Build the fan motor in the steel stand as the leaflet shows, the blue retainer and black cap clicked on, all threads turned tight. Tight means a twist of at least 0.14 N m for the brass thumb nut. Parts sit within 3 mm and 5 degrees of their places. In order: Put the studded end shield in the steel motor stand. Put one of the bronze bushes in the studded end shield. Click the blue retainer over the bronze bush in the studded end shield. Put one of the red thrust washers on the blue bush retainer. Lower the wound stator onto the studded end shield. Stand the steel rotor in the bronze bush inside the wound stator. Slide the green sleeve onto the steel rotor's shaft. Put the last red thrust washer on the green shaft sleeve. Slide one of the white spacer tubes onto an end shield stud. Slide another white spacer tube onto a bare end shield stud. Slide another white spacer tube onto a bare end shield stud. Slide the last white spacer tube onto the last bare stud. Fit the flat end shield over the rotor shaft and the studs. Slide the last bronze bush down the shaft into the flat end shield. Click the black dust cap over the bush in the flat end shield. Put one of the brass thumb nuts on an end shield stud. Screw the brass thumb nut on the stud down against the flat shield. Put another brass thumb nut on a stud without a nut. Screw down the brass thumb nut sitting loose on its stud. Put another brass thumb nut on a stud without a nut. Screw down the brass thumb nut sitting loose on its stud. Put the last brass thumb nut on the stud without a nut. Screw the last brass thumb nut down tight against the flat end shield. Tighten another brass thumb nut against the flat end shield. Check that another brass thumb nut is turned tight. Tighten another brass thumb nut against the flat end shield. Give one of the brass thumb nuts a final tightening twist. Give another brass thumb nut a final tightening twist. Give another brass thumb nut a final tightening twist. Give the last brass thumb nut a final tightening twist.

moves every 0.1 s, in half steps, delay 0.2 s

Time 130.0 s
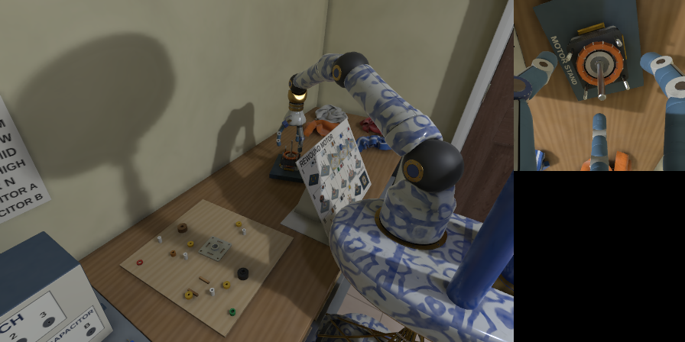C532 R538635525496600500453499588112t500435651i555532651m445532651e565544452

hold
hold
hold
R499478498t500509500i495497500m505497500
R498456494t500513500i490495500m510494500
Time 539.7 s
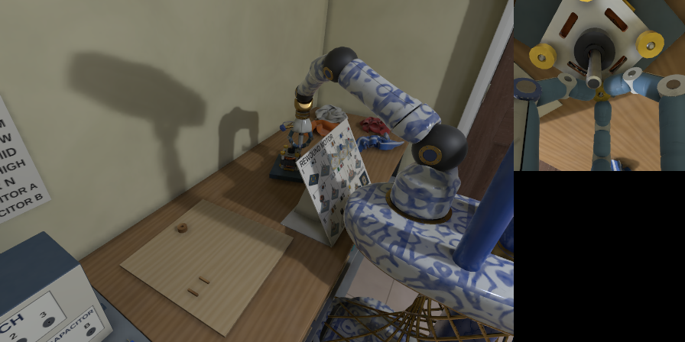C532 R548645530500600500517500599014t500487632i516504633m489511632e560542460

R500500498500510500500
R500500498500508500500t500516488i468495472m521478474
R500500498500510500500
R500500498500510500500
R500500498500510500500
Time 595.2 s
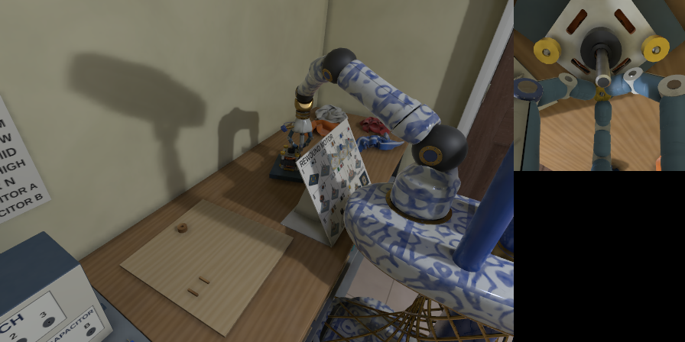C532 R548645530500600500508500600014t500487633i516505633m489511632e559543460

R498502500500510500500
R498500500500508500500
R500500500500508500500i469494473m519478477
R500500500500510498500
R500500500500510498500
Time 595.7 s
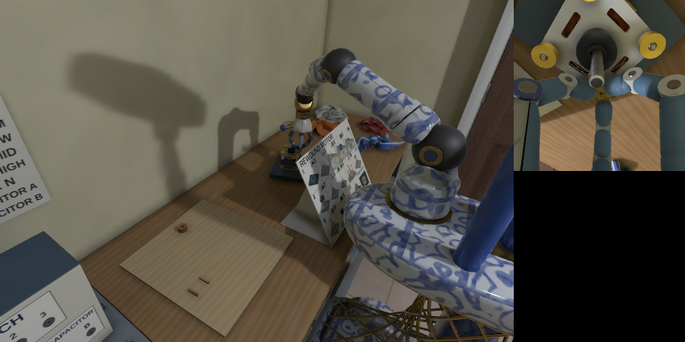C532 R548645530500600500515500599014t500487632i516504633m489512632e559543459

R500502500500510500500
R500502500500510500500i468495473m519477477
R500500500500510500500
R500500500500510500500t501518485i467496473m518476477
R500502500500510500500
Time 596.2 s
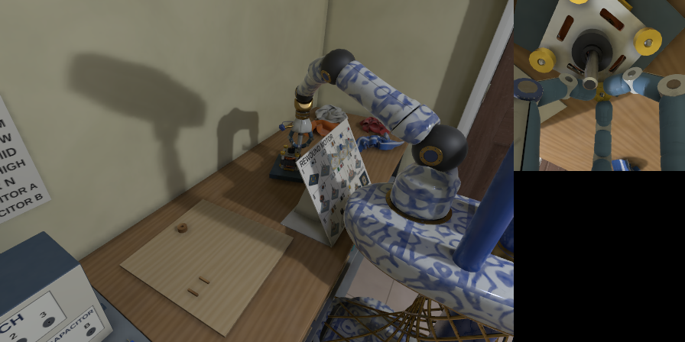C532 R548645530500600500523500597014t500488632i516504633m489512632e558543459

R500502500500508500500t501518485i467497473m518475476
R502502500500510500500
R502502500500510500500
R502502500500510500500t501518485i467498473m518474476
R502502500500510500500
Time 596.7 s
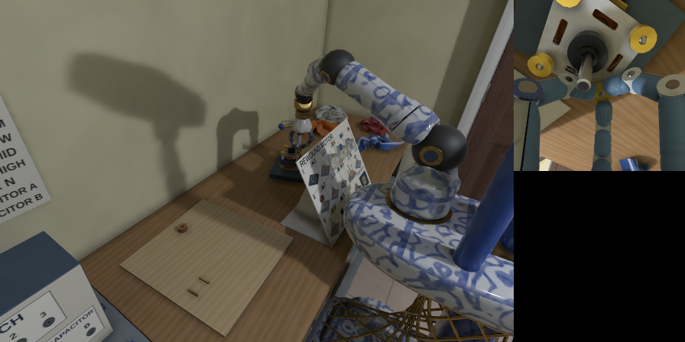C532 R548645530500600500530500595014t500488632i516504633m489512632e558543459

R502502500500510500500
R502502500500510500500t501518484i467499472m517473475
R502502500500510500500t501518485i467500472
R502502500500510500500t501518485i466500472m517472475
Rt501518485
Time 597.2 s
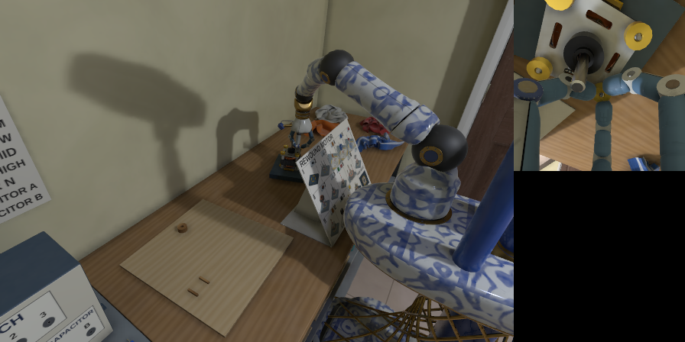C532 R548645530500600500537500593014t500488632i515504633m489512632e557544459

R502502500500504500500t501518485i466501472m516472475
Rt501517485
Rt501518485m516471475
Rt501518485
Rt501518485
Rt501518485
Rt501518485
Rt501514489i471499478m515478481
Rt500505497i490498495m506493496
Rt500499500i501500500m500500501
Ri501501500m499501500
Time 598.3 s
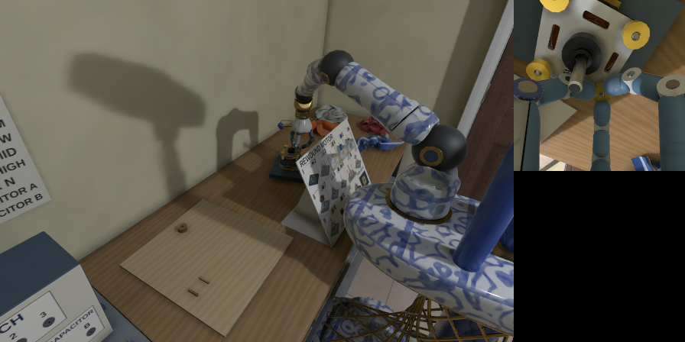C532 R548645530500600500540500592013t500488632i515504633m488510632e557544459

Rt500498500i502502500m498501500
Rt500497500i502502500m497502500
Rt500492500i505504500m494502500
Rt500492500i503505500m496500500
Rt500496500i500504500m497499500
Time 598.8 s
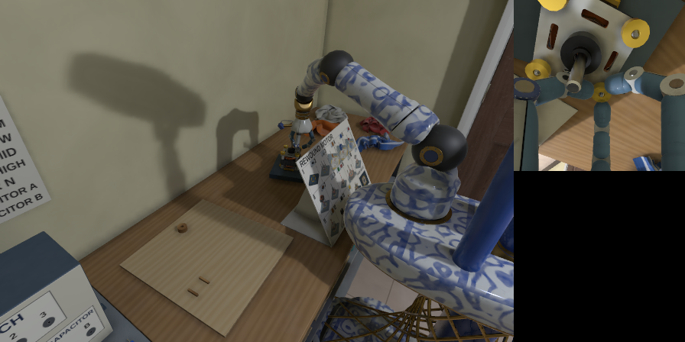C532 R548646530500600500541500591019t500484632i518505633m486512632e557544459

Ri499503500
hold
Ri499501500
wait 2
R500482500500496500500
R500464500500490500500
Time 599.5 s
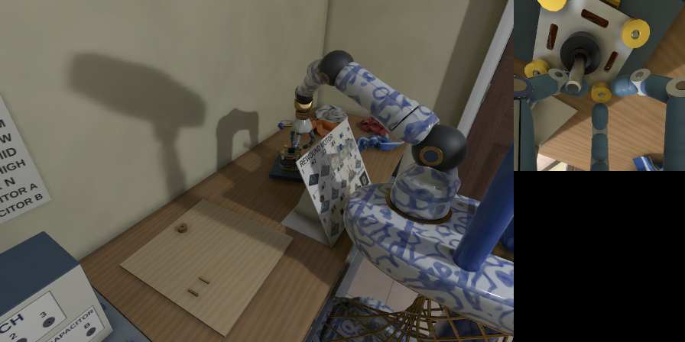C532 R548646530500600500541500591026t500479632i518510633m482511632e557544459

R500462498500480500500
R501470496500470500500e502484492
R499470498500466500500
R497470495500466500500
R498470491500466500500
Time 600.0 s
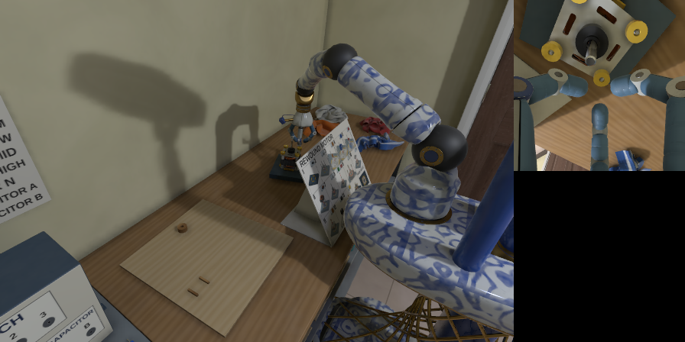C532 R548637529500600500524500597026t500479632i518510633m482511632e558539457

R498472489499466498500
R496474485499466498500
R493480480500466500500
R493486478500466500500
R492492473498466500500
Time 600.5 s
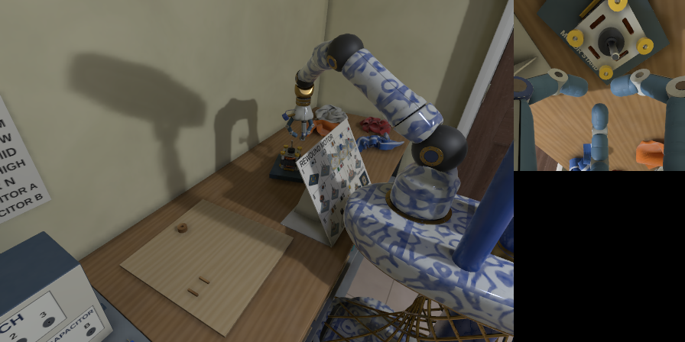C532 R547630526500600500490500600026t500479632i518510633m482511632e560533454

R490498473498466500500
R490504473500466500500
R492512475500464500500
R493518478498466500500
R495524485498466500500
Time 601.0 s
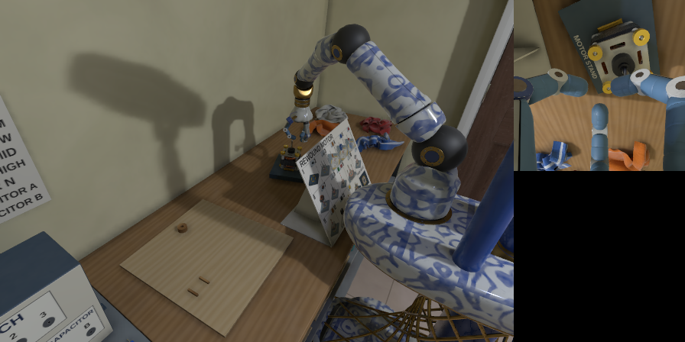C532 R544629519500600501458499591026t500479632i518510633m482511632e562527450

R497528489500466500500
R499528494500466500500
R499528496500468500500
R499530498500476500500
R500526500500484500500
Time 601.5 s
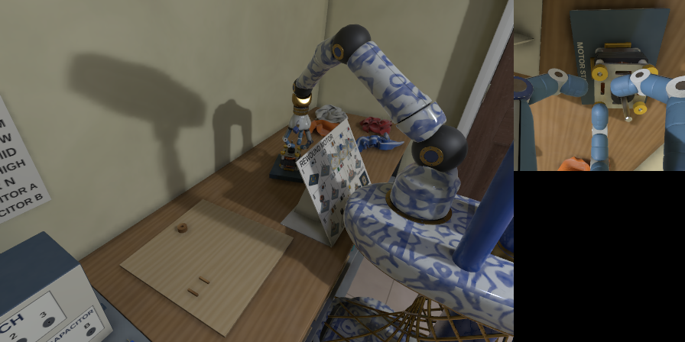C532 R544637515500600500430500572026t500479632i518510633m482511632e562527451

R500516500500492500500
hold
hold
hold
R502512499500502500500
R503524497500504500500
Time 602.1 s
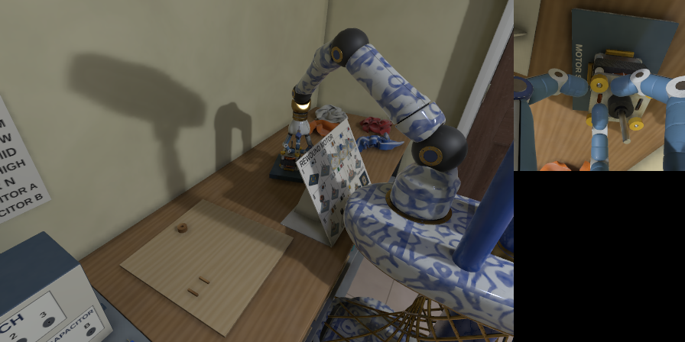C532 R543641515500600500423500564026t500479632i518510633m482511632e562530453

R500520498
R500512500
hold
hold
hold
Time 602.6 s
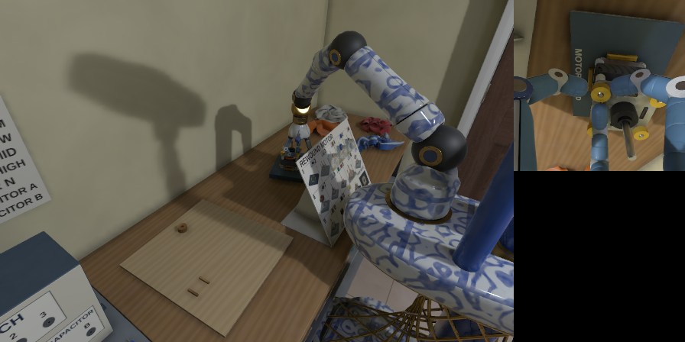C532 R544645515500600500424500565026t500479632i518510633m482511632e562532454

Rt500505500i495497500m504497500
hold
Rm504497500
Rt500504500i495497499m504497500
Ri499500499m499500500
Rt500504500m499500499
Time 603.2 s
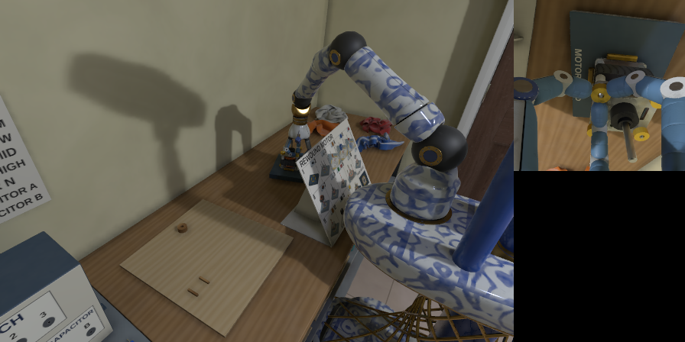C532 R544646515500600500424500565017t500483632i515508633m485509633e562532454

Rt500499500i498499499m502499499
Rt500506495i488493492m513493492
Rt500513490i479488483m522488483
Rt500516488i476487478m524487479
Rt500517487
Ri475486477m524486478
Ri475486476m525486477
Rt500518486i474486475m525486476
Rt500518485i474486474m526485475
R500500500500508500500
R500500500500524500500
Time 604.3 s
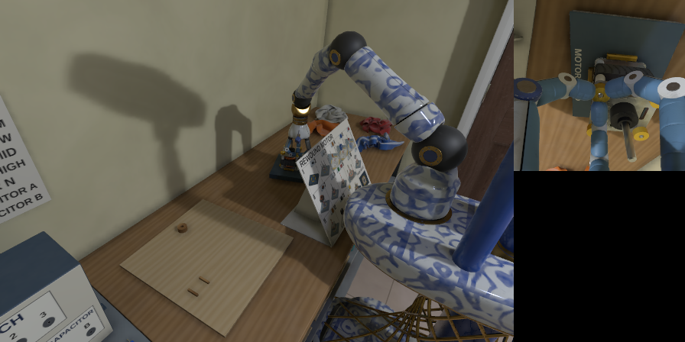C532 R544645515500600500424500565013t500487632i514507633m486508633e562532454

R500500500500532500500
R500500498500534500500
R500500498500528500500e485504492
R500500498500518500500
R499502498500512500500i470489473m523483475
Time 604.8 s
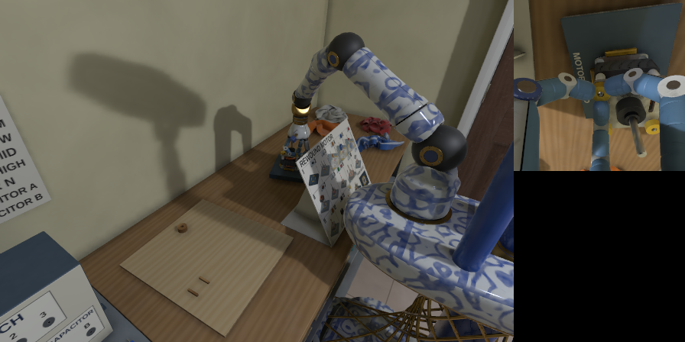C532 R544645515500600500442500581014t500487632i516505633m488509633e560532453

R499502498500510500500
R499502498500508500500
R499502498500508500500
R499502498500510500500i469491473m522481475
R499502498500510498500
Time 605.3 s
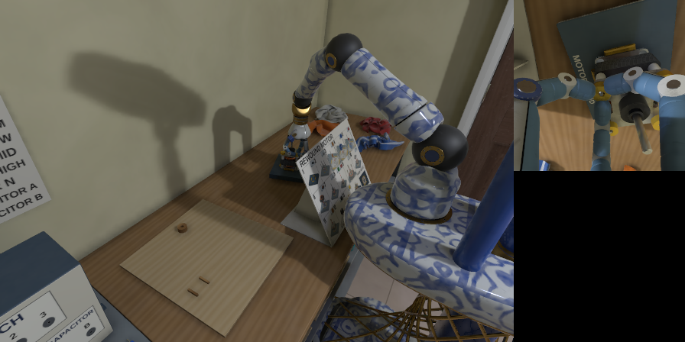C532 R544645515500600500450500586014t500487632i516505633m489510633e559533452

R499502498500508498500
R499502498500508500500
R499502498500510500500i468492472m521479475
R499502498500510500500
R499502498500510500500
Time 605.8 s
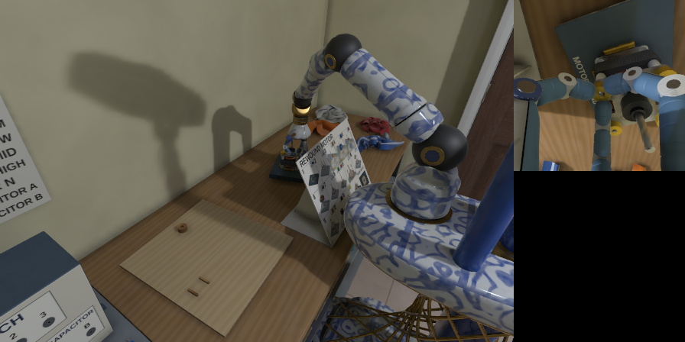C532 R544645515500600500457500590014t500487632i516504633m489511633e558533452

R499502498500510500500
R498502500500510500500i467494472m520477475
R498502500500510500500
R498502500500510500500
R498502500500510500500
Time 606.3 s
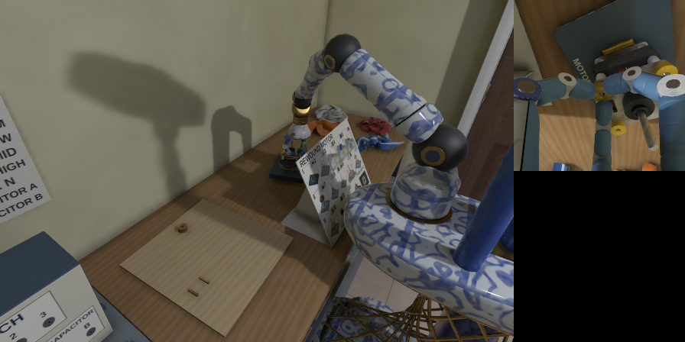C532 R544645515500600500464500593014t500487632i516504633m489512633e558533452

R500502500500510500500t501518485i467496471m519476474
R500502500500510500500
R500500500500510500500
R500500500500510500500t501518486i466497472m519474474
R500502500500510500500
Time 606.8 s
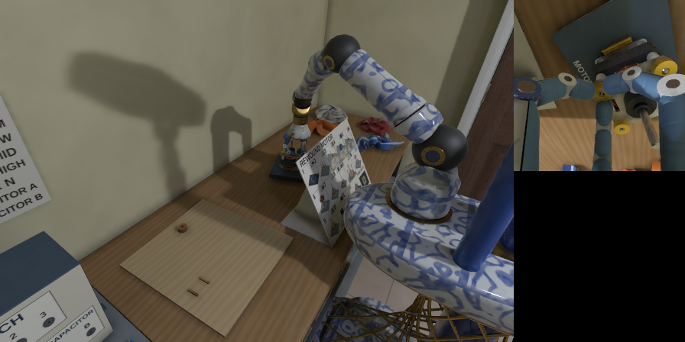C532 R544645515500600500471500596014t500487632i516503633m490512633e557533451

R500502500500510500500
R500502500500510500500t501518485i466498471m518473473
R500502500500510500500
R500502500500510498500
R500502500500510498500t501517485i465499471m519475474
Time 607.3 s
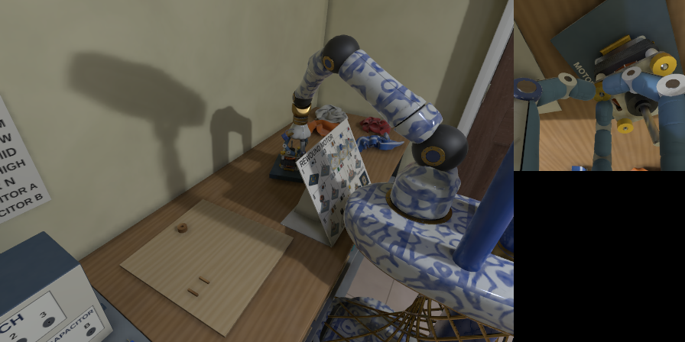C532 R544645515499600500478500598014t500487632i516503633m489511633e557534451

R500502500500510500500t501517486
R500502500500510500500
R502502500500508500500
Rt501517486i465501471m519474474
Rt501517486
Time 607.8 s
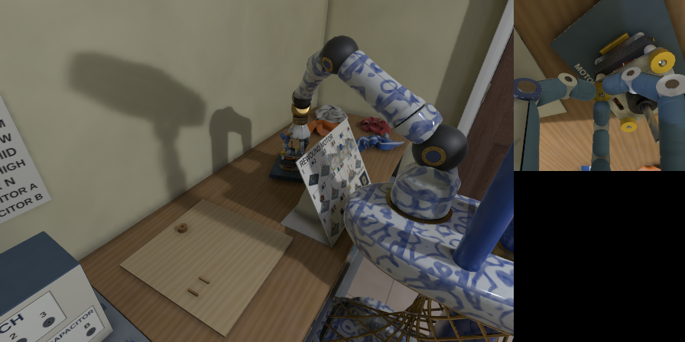C532 R543645515500600500485500599013t500487632i516503633m488510633e556534451

Rt501517486
Rt501517486
Rt501517486m518473474
Rt501517486
Rt501517486
Rt501517486
R502502500t501509494i478498485m514486488
Rt500501500i499500500m501500500
Rt500499500i501500500m499500500
Rt500498500i501501500m498501500
Rt500497500i502502500
Rt500496500i503502500m497501500
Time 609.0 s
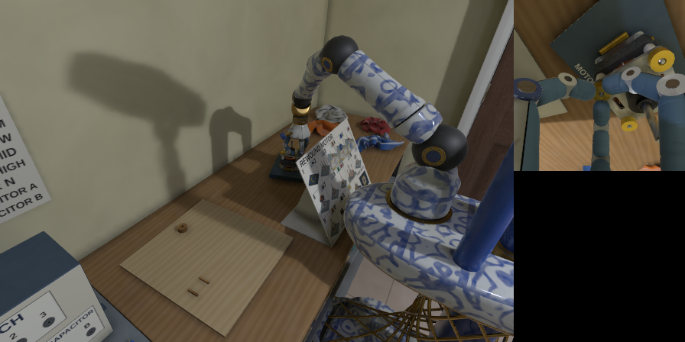C532 R544645515500600500487500599014t500487632i516503633m488510632e556534450

Rt500494500i504506500m495502500
Ri502506499m496501500
Ri500504499m497500500
Rt500499501i499502500
Ri499501500
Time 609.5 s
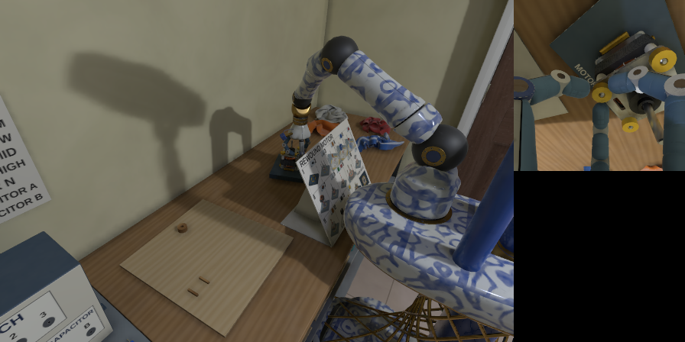C532 R544646515500600500487500599025t500480632i520508633m483511632e556534451

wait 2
R500500500500460500500
R500502500500418500500
R500500500500408500500
R500500500500414500500
R500500500500446500500
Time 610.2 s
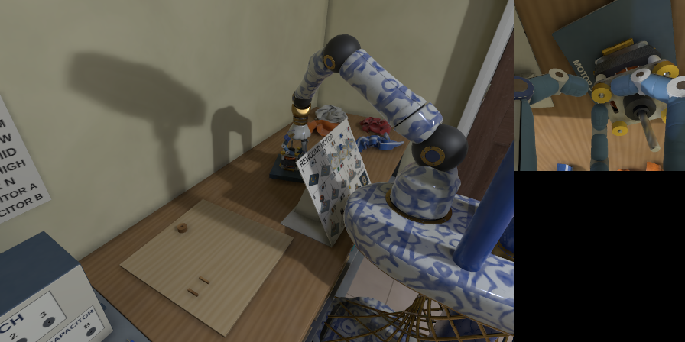C532 R544646515500600500458500591026t500479633i519510633m482511632e558533452

hold
hold
R498500500500500500500
Rt500503500i497499500m502499500
Rt500505500i495498500m504497500
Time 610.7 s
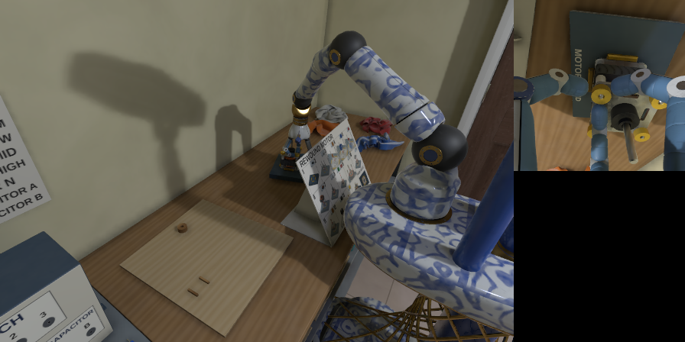C532 R544646515500600500424500566026t500479633i519510633m482511632e562532454

Rt500505500
Rt500504500i496497500m504497500
Rt500504500i496497500m501500500
Rt500504500i500500499
Rt500503497i494497496m506497496
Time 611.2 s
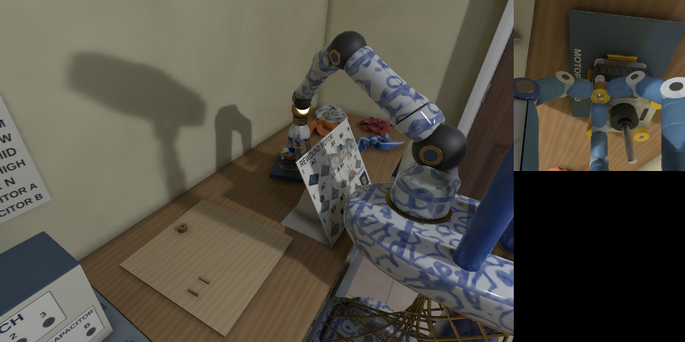C532 R544646515500600500424500565017t500485633i515508633m485509633e562532454

Rt500509492i485492488m516490488
Rt500515487i478488480m523486480
Rt500516487i477488479m523487479
hold
Ri476487479m523486479
Ri476487478
Rt500517486i475487477m525486477
Rt500518485i475487476m525485476
R500498500500502500500
R500498500500516500500
R500498500500530500500
R500500498500534500500
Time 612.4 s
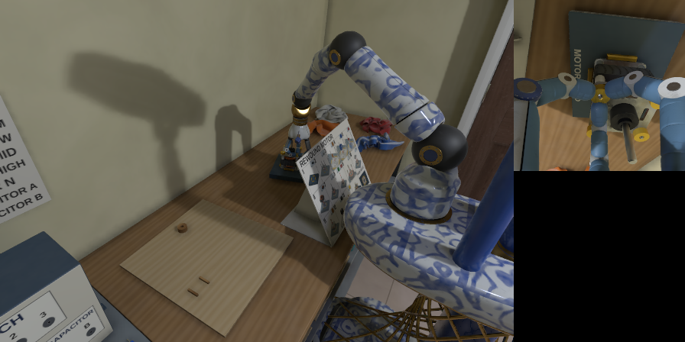C532 R544646515500600500426500567014t500487632i514507632m486508632e562532454

R500500498500532500500e486506490
R500500498500522500500i472489475
R500500498500514500500
R500500498500510500500
R500500498500510500500
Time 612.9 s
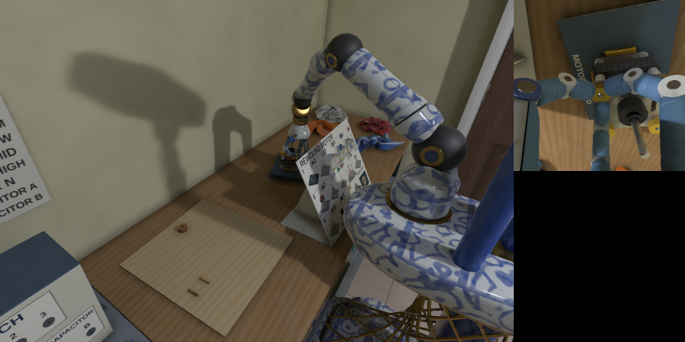C532 R544646515500600500445500583014t500487632i516505632m488510632e559533453

R500500498500510500500i471491474m522482475
R500500498500510500500
R500500498500510498500
R500500498500510498500i470492474m521480475
R500500498500508500500
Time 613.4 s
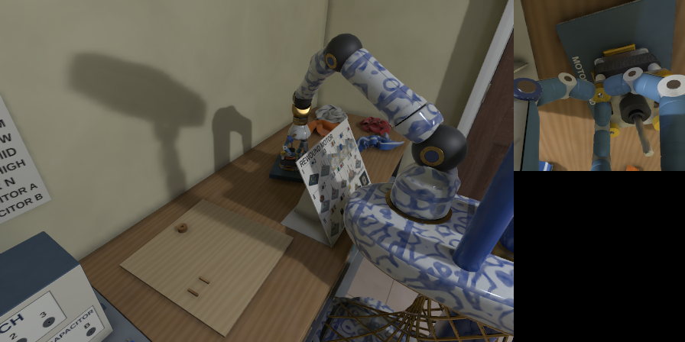C532 R544646515499600500451499587014t500487632i516504633m488511632e559533452

R500500498500508500500
R500500498500510500500i470494474m521479475
R500500500500510500500
R500500500500510500500
R500500500500510500500i469495474m520477475
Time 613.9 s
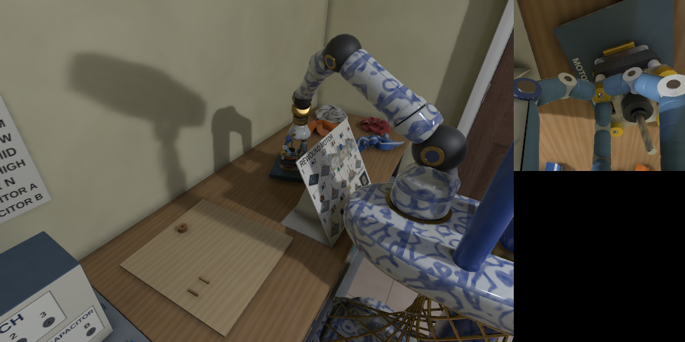C532 R544646515500600500459500591014t500487632i516504632m489512632e558533452

R500500500500510500500
R500500500500510500500
R500500500500510500500
R500500500500510500500i468496474m519476475
R500500500500510500500
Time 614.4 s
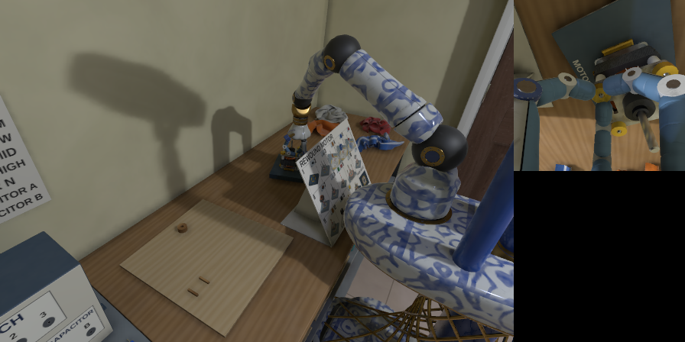C532 R544646515500600500466500594014t500487632i516504632m489512632e558534452

R500500500500510498500t501517486i468497474m519475474
R500500500500510498500
R500500500500510500500
R500500500500510500500t501517486i468498474m519474474
R502500500500510500500
